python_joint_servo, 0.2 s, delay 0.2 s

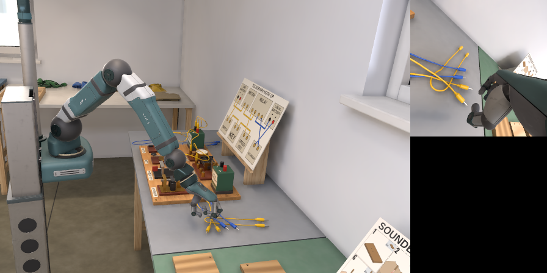R joints 47 39 106 -6 -13, 480 -437 57, -4 -16 -99, 80 -59 6, 14, tips 17 26 107, 17 68 108, 6 43 74. Torso joints 649. Base. Camera 0 -1443 755, 39 86 -33, 92 -39 7
arm.servo_j([0.816, 0.675, 1.842, -0.097, -0.227])
arm.gripper.move(0.014)
arm.move_thumb(0.017, 0.026, 0.107)
arm.move_index(0.017, 0.068, 0.108)
arm.move_middle(0.006, 0.043, 0.074)
torso.move(0.649)
base.move(0.000, 0.000, 0.000)

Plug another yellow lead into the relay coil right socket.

arm.servo_j([0.826, 0.690, 1.813, -0.043, -0.081])
arm.move_index(0.017, 0.067, 0.108)
arm.move_middle(0.007, 0.043, 0.074)
